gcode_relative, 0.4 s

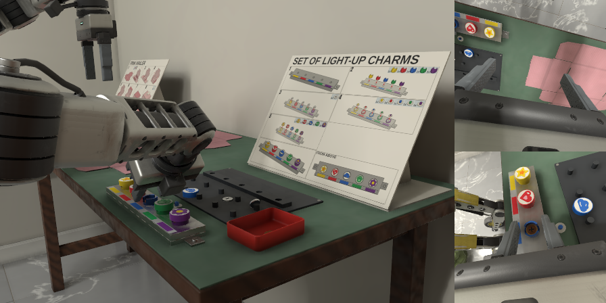R 399 -192 820, 0 77 -64, 100 0 0, 38. L 403 61 1021, 0 0 -100, 0 100 0, 110. Base. Camera 123 -877 1051, 53 82 -22, 84 -55 -3

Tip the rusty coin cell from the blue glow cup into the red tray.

T1 G91 G1 X-0.4 Y0.2 Z-2.8 A0.0 B0.0 C0.0 S0.0
